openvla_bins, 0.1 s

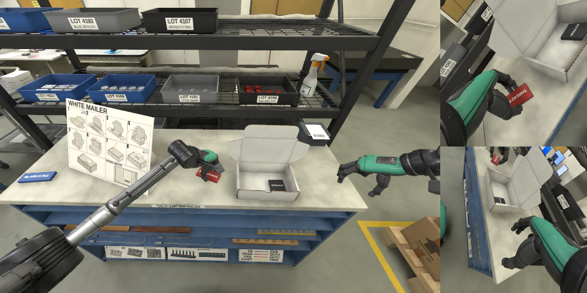R 436 125 547, 1 73 68, -75 -44 49, 70, tips 15 4 124, 24 89 126, 6 89 125, -10 40 66, -21 39 60. L -40 103 652, 0 73 68, -46 60 -65, 35, tips 14 -20 124, 24 -71 126, 6 -70 125, -10 -42 56, -22 -42 51. Base. Head 2 42. Camera 787, 0 -74 -68

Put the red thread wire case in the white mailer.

128 128 128 128 128 128 188 128 128 128 128 128 128 128 128 128 128 128 128 128 128 128 140 123 121 127 124 124 53 128 128 128 128 128 128 128 128 128 128 128 128 128 128 128 128 128 128 128 128
